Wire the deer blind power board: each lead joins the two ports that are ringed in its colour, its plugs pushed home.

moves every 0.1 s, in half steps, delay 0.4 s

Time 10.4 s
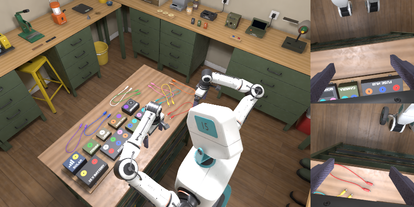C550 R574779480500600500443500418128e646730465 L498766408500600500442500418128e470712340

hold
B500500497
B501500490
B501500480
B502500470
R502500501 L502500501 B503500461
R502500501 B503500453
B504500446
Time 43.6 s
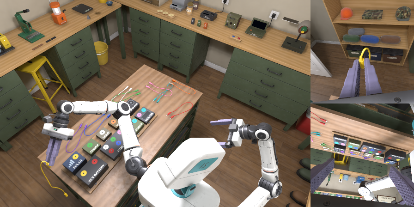C550 R568736398428561533459500409128e637756338 L380727350478556420404500526011e453733432

L569412489499482502500
L595436508499480502500
L609462525497480501500
L613480536498482499500
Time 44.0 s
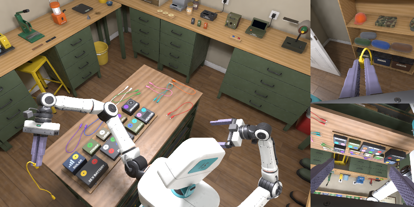C550 R568736398428561533459500409128e637756338 L380705340491556418401501512011e439719418

L614494543501482498500
L614504545503482499500
L613512547501482498500
L610518548501482498500
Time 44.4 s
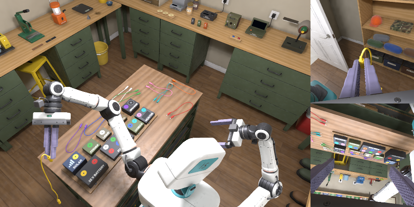C550 R568736398428562533459500409128e637756338 L402692343502555417400500497011e443713417

L607528550500482500500
L604540551500484500500
L592556553503484499500
L578572551503484499500
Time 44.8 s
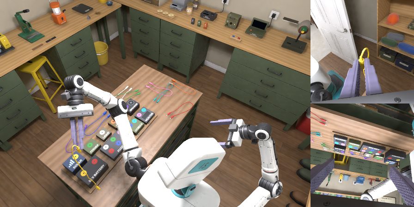C550 R568736398428562533459500409128e637756338 L427693353513555418401500485011e451720425

L552592545501486498500
L525608538503486499500e505604513
L497612527504486502500
L476610520504488502500e620520521
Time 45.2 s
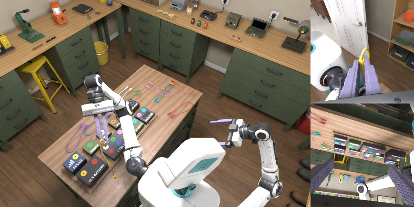C550 R568736398428562533459500409128e637756338 L449704365522555420404500473011e456734433

L463610514502490501500
L461614513501492503500e585500506
L448614509501492503500e541506501
L445610506502492501500e501518498
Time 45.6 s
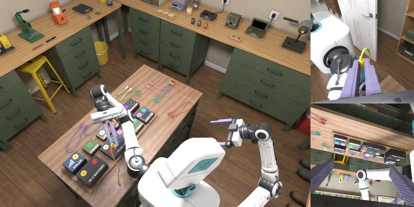C550 R568736398428562533459500409128e637756338 L452727372531555423407500462011e457757436

L439602494504492502500e491494500
L430590479504492502500e479452502
L416576477504492502500e445456499
L399562485501494503500e410480490
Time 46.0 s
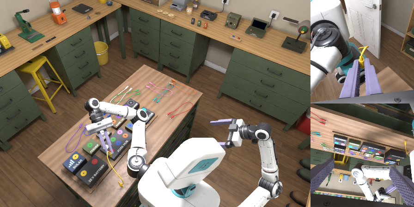C550 R568736398428561533459500409128e637756338 L442752374538554425411500455011e476759438

L388554495501496503500
L388554504502496501500e400486474
L398554507502496501500e413478469
L409554507501496503500e421486466
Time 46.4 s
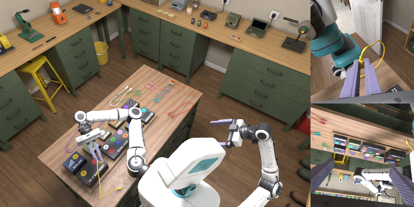C550 R568736398428561533459500409128e637756338 L426771370543555429414501449011e469754438

L427546506501498503500e431504469
L445538506
L466524502502500501500
hold
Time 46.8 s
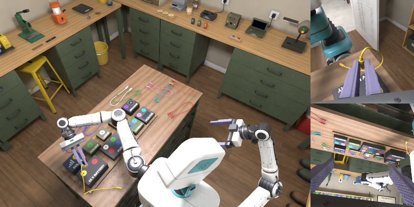C550 R568737398428561533459500409128e637756338 L403784371547555431417501445011e448752433

hold
hold
hold
L500500500
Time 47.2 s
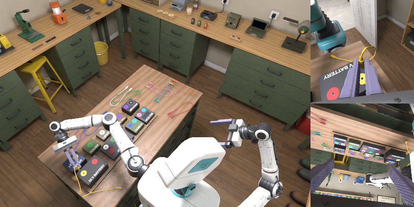C550 R568736398428561533459500409128e638756338 L393791372547555431417501444011e436753427

L502506501
L507524503499500502500
L511540505
L510546507
L506542505502500501500
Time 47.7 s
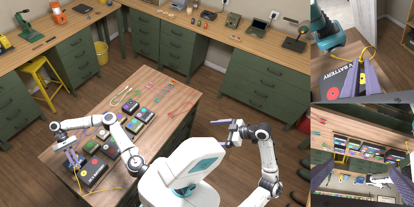C550 R568736398428562533459500409128e637756338 L393791372547556431417501444011e436753427

L504532502
L502522501
L500518500
L498516499
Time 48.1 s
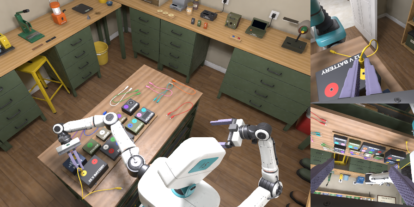C550 R568736398428562533459500409128e637756338 L395799373547555431417500444011e438754428

L500516500
L500518500
L500522500
L500526500
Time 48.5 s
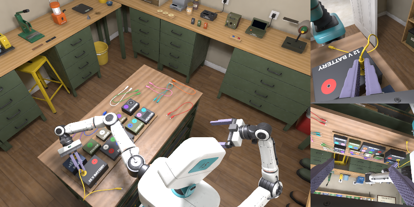C550 R568736398428561533459500409128e637756338 L395804373547556432417500444011e438755428

L497530501
L497530501
L497536503
L497540503
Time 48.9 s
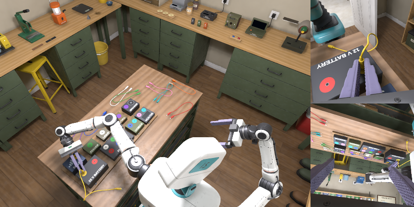C550 R568736398428561533459500409128e637756338 L395806374547555431417499444011e437755427

hold
L497536503
hold
hold
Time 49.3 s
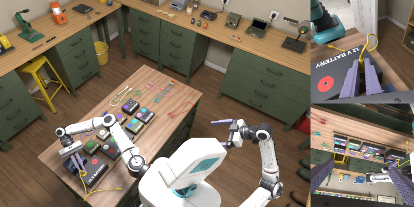C550 R569736397428561533459500409128e638756338 L395808373548553430418499443012e436756427

L497516501505500502500
L500500500502500501517
L500498500499500502500
L500496500
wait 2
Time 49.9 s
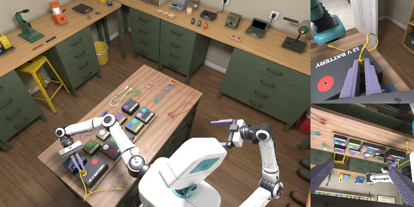C550 R569737397428561533459500409128e638756338 L395808373548553430418500443011e436756426

hold
L497498503
L489484515
L479468528503500499500
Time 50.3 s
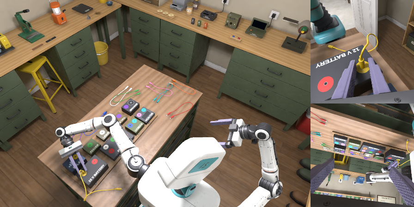C550 R568736398428561533459500409128e637756338 L395807373548553430418499443028e436756427

L472444538509504504500
Re499500502 L469424539519508511500e504464502
L476416529531512518500e524432511
L483416512542518523500e544416515
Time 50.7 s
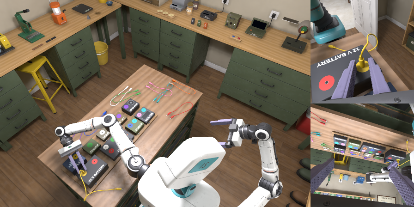C550 R568736398428561533459500409128e637756338 L394805375548553430418499443028e436756427

L490416498546522525500e554406511
L500416485545526522500e553412504
L519422473544530520500e556422501
L537436466544532515500e559428496
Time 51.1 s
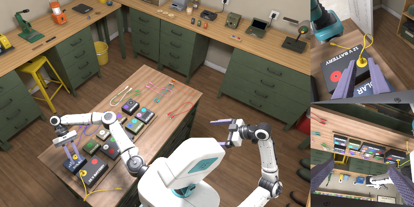C550 R568736398428562533459500409128e637756338 L388790383539566436415500448028e437747427

L556458464542536510500e562426489
L569480459539538507500e562426480
L575498459536540503500
L576512462535544500500
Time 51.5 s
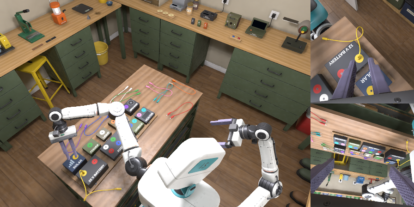C550 R568736398428562533459500409128e637756338 L389772380514590460406500466028e449728428

L572524467532548497500
L570534470529550493500
L567540473526550490500e492446444
L562546475525552489500
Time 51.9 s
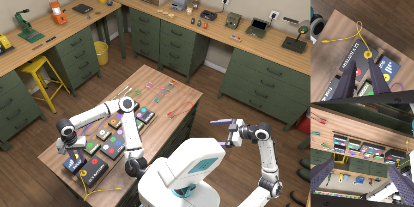C550 R568736398428562532459500409128e637756338 L403766371500599489400500494028e462711424

L556550479521554488500
L555552481517556488500
L549554483515558487500e460484458
L546554486513558486500e440512488
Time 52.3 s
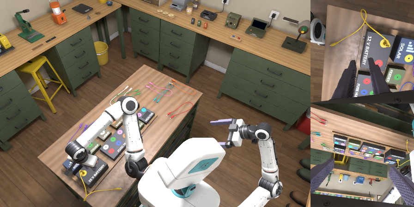C550 R568736398428561532459500409128e637756338 L419773365504599514405499531028e465696411

L543554489508558486500e433534518
L542554490508558488500e439546534
L540556490506560487500e450556543
L537554491503560488500e464560550
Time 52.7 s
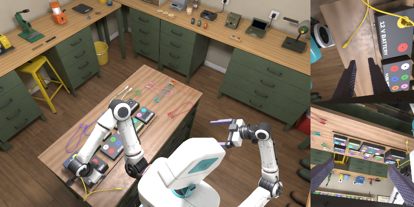C550 R568736398428561533459500409128e637756338 L431785360521595524427499568028e458688397

L532548492501554492500e484554550
L527544493501548494500e499532532
L520534494501540494500e507510514
L515524496502528496500e508500506
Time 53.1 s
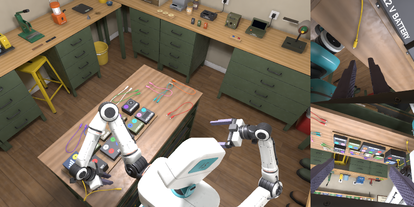C550 R568736398428561533459500409128e637756338 L440797358541590516464500593028e445698403

L507514499500516500500e507500503
L502504501e504498502
L500500500500500500500e499498497
hold
